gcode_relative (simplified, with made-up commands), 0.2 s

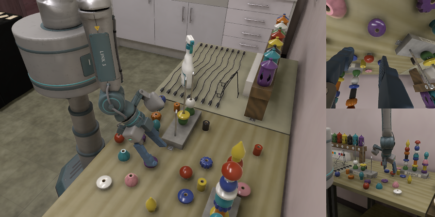R 556 -172 100, 50 28 -82, -11 96 25, 65. Base. Camera 829 -688 731, -36 69 -62, 89 46 0

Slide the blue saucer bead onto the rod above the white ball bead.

G91 G1 X32.7 Y-30.7 Z-4.1 A-3.1 B-1.9 C4.8 S64.8
